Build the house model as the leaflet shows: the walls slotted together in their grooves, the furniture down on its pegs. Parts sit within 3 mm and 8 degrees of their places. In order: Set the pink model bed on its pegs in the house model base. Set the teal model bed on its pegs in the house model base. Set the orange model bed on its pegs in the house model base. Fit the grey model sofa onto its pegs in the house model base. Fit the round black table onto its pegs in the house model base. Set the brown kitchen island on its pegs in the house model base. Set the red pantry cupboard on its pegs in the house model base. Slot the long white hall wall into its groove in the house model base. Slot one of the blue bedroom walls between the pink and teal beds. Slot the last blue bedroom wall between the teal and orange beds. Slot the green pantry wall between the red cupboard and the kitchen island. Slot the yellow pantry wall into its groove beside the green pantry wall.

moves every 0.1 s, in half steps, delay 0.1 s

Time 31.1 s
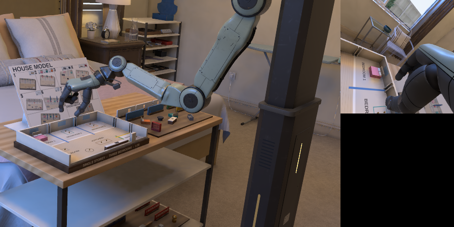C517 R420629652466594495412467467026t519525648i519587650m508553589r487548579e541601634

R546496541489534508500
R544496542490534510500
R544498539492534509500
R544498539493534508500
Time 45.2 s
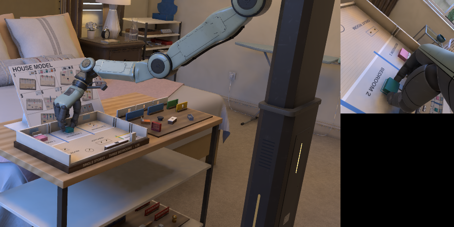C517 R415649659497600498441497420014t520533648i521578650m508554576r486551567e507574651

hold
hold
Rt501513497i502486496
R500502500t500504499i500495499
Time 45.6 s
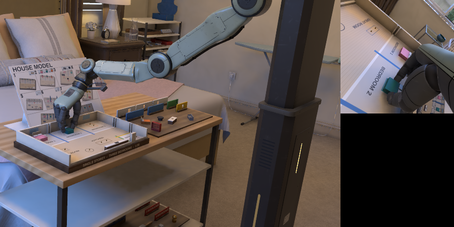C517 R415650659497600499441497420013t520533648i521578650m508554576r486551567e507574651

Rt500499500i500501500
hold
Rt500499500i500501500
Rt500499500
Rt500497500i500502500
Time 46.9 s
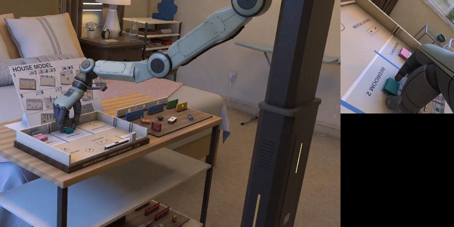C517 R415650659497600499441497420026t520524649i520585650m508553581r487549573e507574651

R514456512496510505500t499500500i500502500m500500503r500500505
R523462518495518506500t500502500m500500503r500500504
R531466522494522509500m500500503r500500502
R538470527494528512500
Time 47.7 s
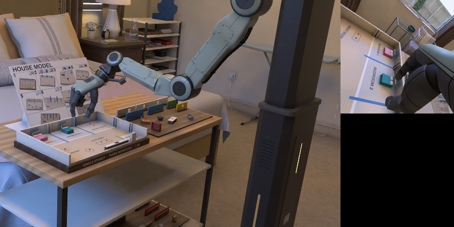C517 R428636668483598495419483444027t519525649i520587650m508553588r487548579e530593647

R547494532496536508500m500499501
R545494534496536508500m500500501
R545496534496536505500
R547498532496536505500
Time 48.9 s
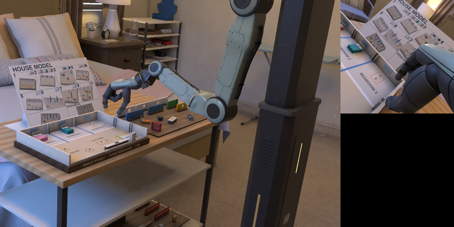C517 R458634690473596505407473525026t519525649i520587650m508553589r487548579e564607629

R541504532493536500500
R542504533491534502500
R542504533491534502500
R544506532490536500500
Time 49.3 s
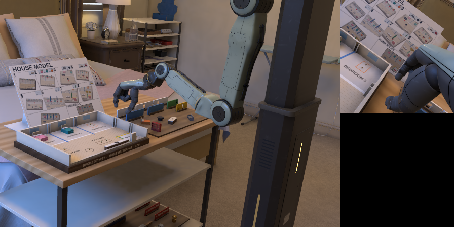C517 R468635697473596506418474550026t519525649i520587650m508553589r487548579e569608625

R544506532490534500500
R543506530488534501500
R542506533487534502500
R542506533487534502500
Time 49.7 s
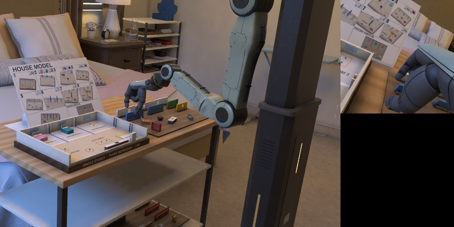C517 R477636705473596504435479573026t519525649i520587650m508553589r487548579e572608622

R542508533485532504500
R542508533486532505500
R544510532485532506500
R544510532483532508500
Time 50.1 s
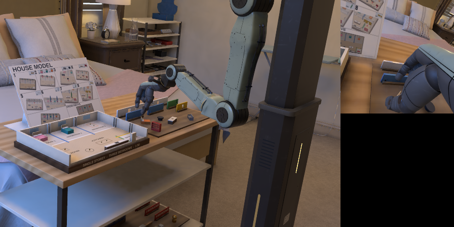C517 R487638712470595500456486589026t519525649i520587650m508553589r487548579e573608622

R544512532483530508500
R541514532484526509500
R535516526486522511500
R526516518489518508500
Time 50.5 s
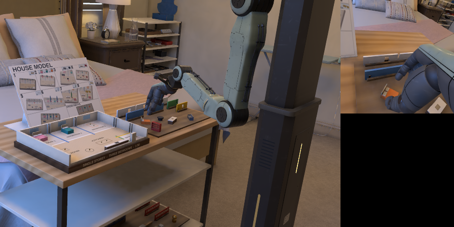C517 R496641719462592495476496597026t519525649i520587650m508553589r487548579e573608622

R518514511494510505500
R508508504498504501500
hold
hold
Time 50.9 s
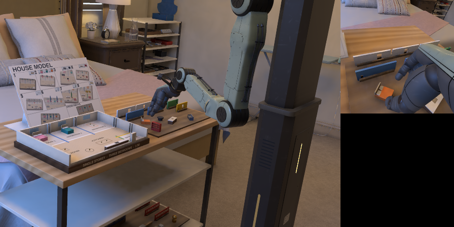C517 R499643721458591493483500599026t519525649i520587650m508553589r487548579e574608622

R487512500
R476526498
R472538496
R473542498
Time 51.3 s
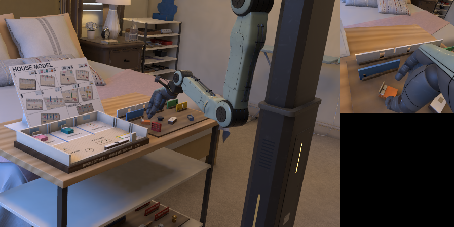C517 R495647720459591493483500599026t519525649i520587650m508553589r487548579e573608622

R483536498
R496526498
R502514499
hold
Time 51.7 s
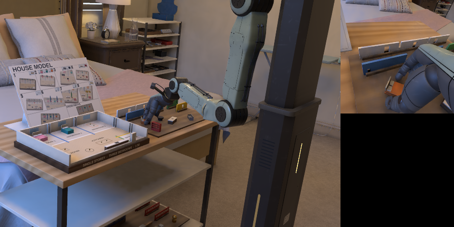C517 R492654720459591493483500599026t519525649i520587650m508553589r487548579e573608623

hold
Rt500502500i500497500
Rt500506500i501494500
Rt500509500i501494500
Rt500511500i501494500
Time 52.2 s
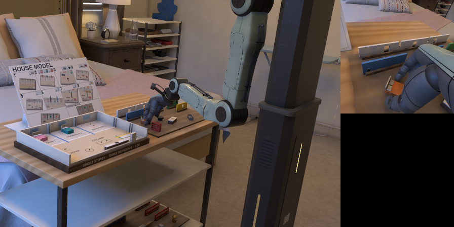C517 R493654720459591493483500599022t520527649i520584650m508553589r487548579e573608623

Rt499505500i500494500
Rt499505500i500495500
Rt500506498i501493498m500500499r500500499
Rt501512496i502488496m500499496r500500496
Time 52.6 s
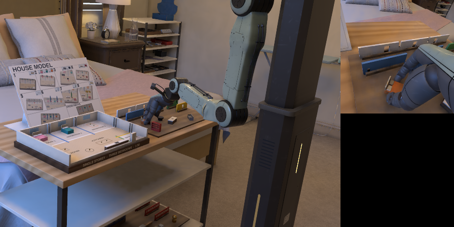C517 R493654720458591493483500599015t520532650i520579651m508553589r487548579e573608623

hold
Rt500508498i500494498m500500496r500500496
Rm500500496r500500497
Ri501493498m500500496r500500497
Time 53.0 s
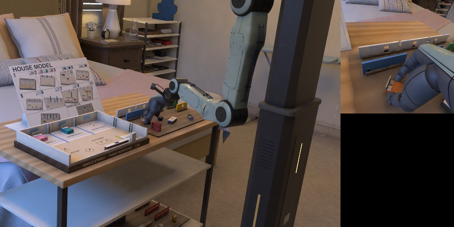C517 R493654720459591493483500599013t520533648i520579650m508552585r487548575e573608623

R498498501m500500496r500501497
R498490501m500500496r500501497
R500480500
R500466500m500500496r500501497
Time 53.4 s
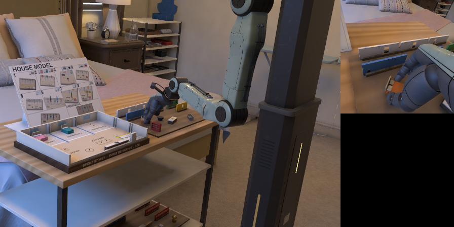C517 R492653720459591493483500599013t520533648i521579650m509552580r487549571e573608623

R500458500
R500464500
R500474500m500502499r500502498
R500484500
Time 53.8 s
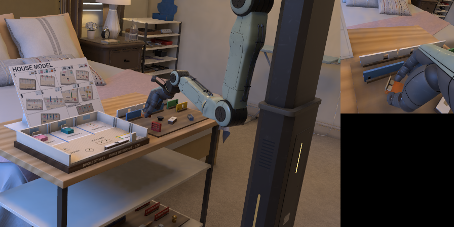C517 R493645720459591494483499599013t520533648i521579650m509553576r487550569e572608623

hold
hold
hold
R490488493500506500500
R475478484500512500500
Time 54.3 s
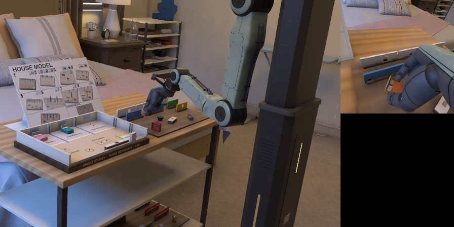C517 R493644720459591494483499599014t520533648i521579650m509554576r486552567e572608624

R453474470500518500500t502509498i501492498
R434476459497526500500t502511498i501490498
R424480452497530500500t502513497i502488497
R421486451500532500500t501516496i502485496
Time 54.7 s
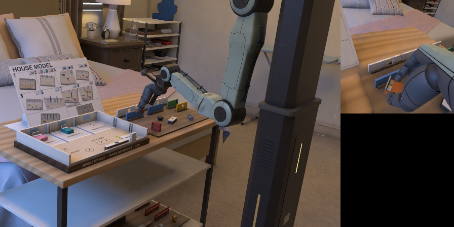C517 R483639714458591499498500600014t520533648i521579650m509554576r486552567e570608624

R420490450500532500500t501517495i502483495
R419490448498532501500t501518495i502482495
R418492447497534500500
R416496448497534500500t502517495
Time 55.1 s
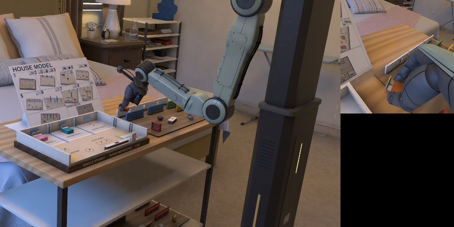C517 R465636703459591509522500597013t520534648i520579650m509554576r486552567e559607627

R417500449498534501500
R417504449498532501500
R421510452497530500500
R430518457497528500500
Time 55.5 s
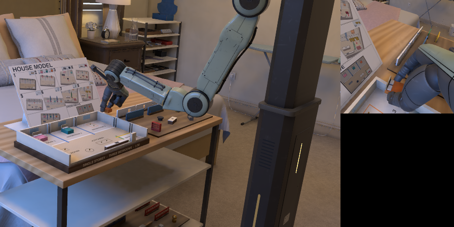C517 R447636692462591519547501588013t520534648i520579650m509554576r486552567e539601629

R453528470498520501500
R475538484498510501500
R492540493
R499534498498500501500
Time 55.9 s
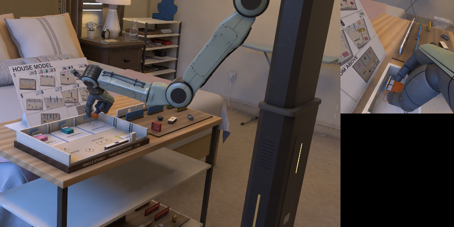C517 R436642685466591524561501579013t520534648i520579650m509554576r486552567e525594628

R501522502t501515496i502484495
Rt501509498i502490498m500500499
Rt500506498i501492498
R502500499
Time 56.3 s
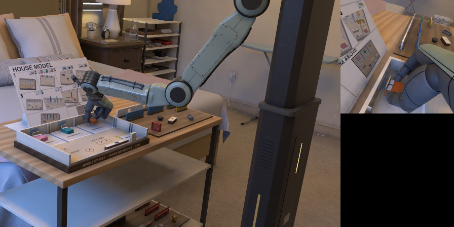C517 R436647685465591524561502579013t520534648i520579650m509554576r486552567e524594628

Ri501492498
Rt501508499
hold
R501504502500500497500
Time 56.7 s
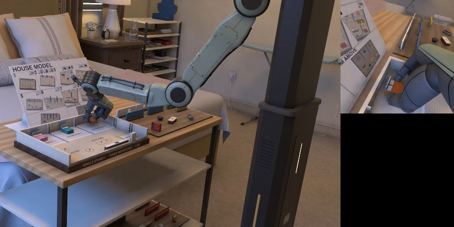C517 R436647685465591524561502579014t520533648i520578650m509554575r486552567e525594628

R502506503502500496500
R501504502
R500506500
R500508500
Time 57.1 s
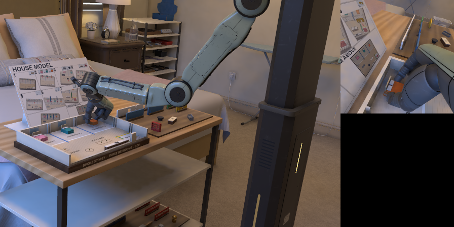C517 R436648685467591525561500579014t520533649i520578650m509554575r486552567e524594628

R500510500
R500510500
R500506500
R500502500
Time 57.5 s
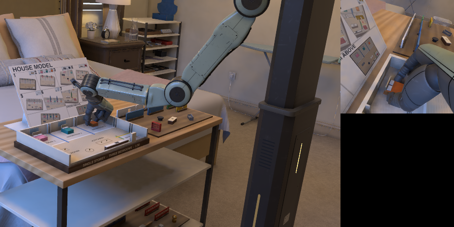C517 R436650685467591525561500579014t520533649i520578650m509554575r486552567e524594628

Rm500500501
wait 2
Rt500504499i500496499
Rt500501500i500499500m500500499
Rt500499500i500501500
hold
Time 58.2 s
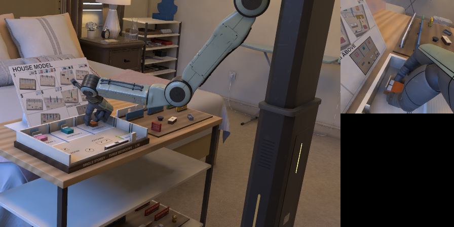C517 R436650685467591525561501579015t520532649i520580650m509554575r486552567e524594628

Rt500499500i500501500
Rt500498500i500501500
Rt500495500i500503500
hold
Rt499495500i499503500
Rt499496500i499503500
Rt499495500i499504500m500499502r500499502
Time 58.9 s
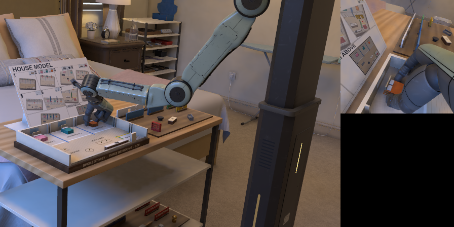C517 R436651685467591525561500579021t521529649i520582650m509554575r486552567e524594628

Ri499505500m500498508r500498506
R500492500t499496500i499505500m499498510
R500474500m499499510r500499506
R508456504503500500500t499497500i500504500m499500507r500499506
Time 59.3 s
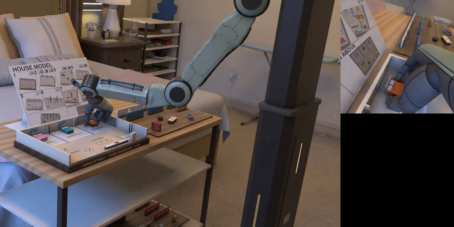C517 R436650685467591525561500579026t520524648i519587650m508552582r487550572e524594628

R525448514510498500500t500495500i500505500m500500503r500499506
R546450525517498500500t500493500i500508500m500501503
R568460537523496500500t500494500i500506500
R581472545524492499500
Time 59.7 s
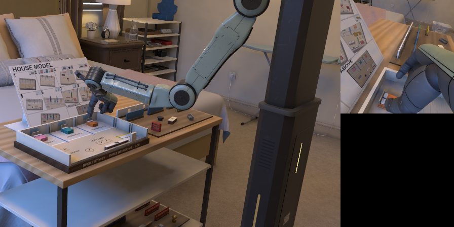C517 R442639688467589530560495580034t519519648i519593650m508552588r487549579e530597628

R587484550522492499500
R590490553519492498500
R590496553515490496500
R590498553511488494500
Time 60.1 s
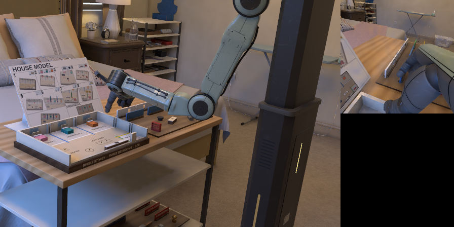C517 R460635700465584541554482582040t519516648i519597650m508553590r487549579e549604626

R590500553510486493500
R590502553507484492500
R588504554503484490500
R588506554500484487500
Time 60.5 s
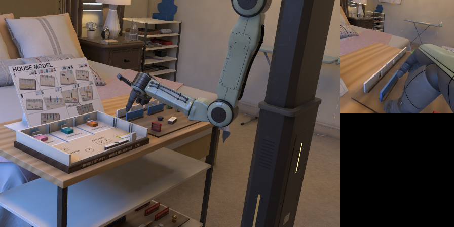C517 R480635711465583542544475586040t519516648i519597650m508553590r487549579e567608623

R587506553499482486500
R585506554497480482500
R586506555494480479500
R584506555493480478500
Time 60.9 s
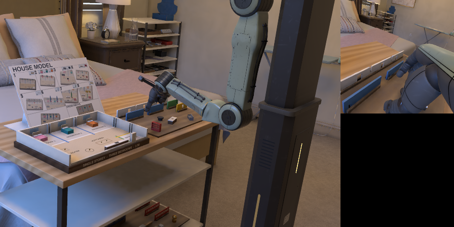C517 R499636723468588535527473592040t519516648i519597650m508553590r487549579e577608618

R580508553492482476500
R576508551491482474500
R572508549490482473500
R566508545488484471500
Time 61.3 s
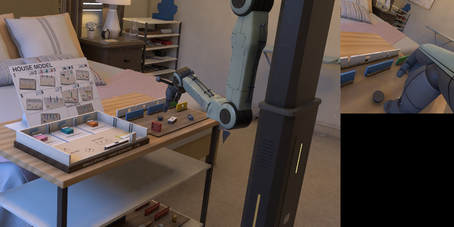C517 R517638734480595525508476597040t519516648i519597650m508553590r487549579e576608619

R562508543487484470500
R560508540487486470500
R555508536489488468500
R551508534489488468500
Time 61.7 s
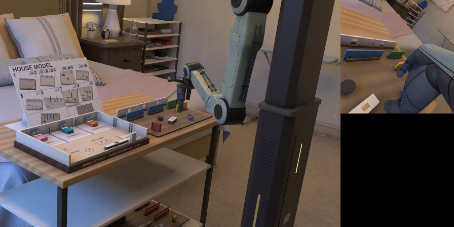C517 R533640743499599514492486599040t519516648i519597650m508553590r487549579e572608628

R544508532487492470500
R536508528490494473500
R524508519493496480500
R516506511496498488500
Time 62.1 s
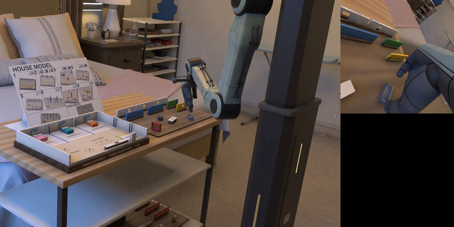C517 R543642750520598506483497598040t519516648i519597650m508553590r487549579e569606638

hold
R502500499
R500500500502500499500
R500500500
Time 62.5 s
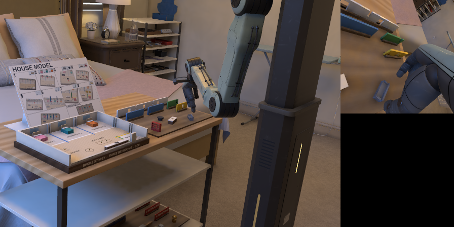C517 R546643751525597505482500598040t519516648i519597650m508553590r487549579e568606640

hold
R500506500
R500520500
R500532500
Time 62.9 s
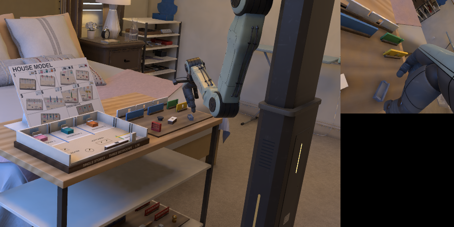C517 R546643752526597505481500598040t519516648i519597650m508553590r487549579e568606640

R500540500
R499542498
R499532498
R500520500
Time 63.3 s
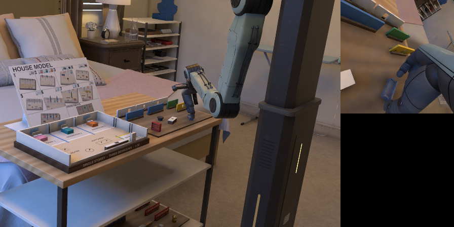C517 R546652752526597505482500598040t519516648i519597650m508553590r487549579e569606639

hold
hold
Rt500503500i500499500
Rt500506500i500495500
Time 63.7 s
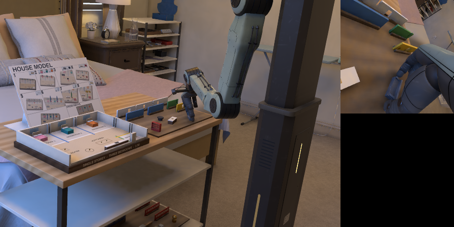C517 R546654752526597505482500598040t519516648i519597650m508553590r487549579e569606639

Rt500506500i500492500
Rt500505500i500490500
Rt500503500i500495500
Rt500503500i500495500
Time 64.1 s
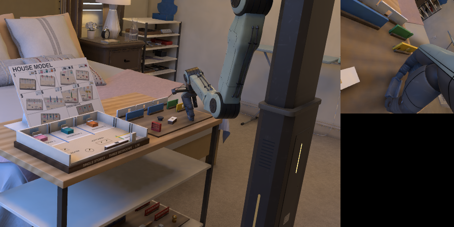C517 R546654752526597505482500598030t519522649i519589650m508553590r487549579e569606639

Rt501504499i501495499m500500499
Rt501511498i501488498m500500496r500500497
Rt502518497i503482496
Rm500500496r500500496
Rt501519496i502481496m500500496r500500497
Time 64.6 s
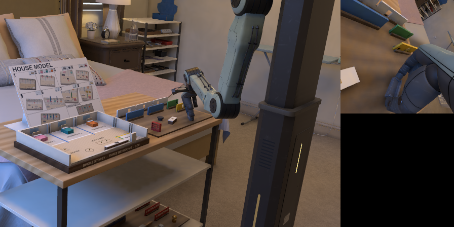C517 R546654752526597505482500598028t520523648i520587650m508553586r487549577e569606639

Rm500500496r500500497
Rm500500496r500500497
R500492500i503481496m500500496r500501497
R500482500
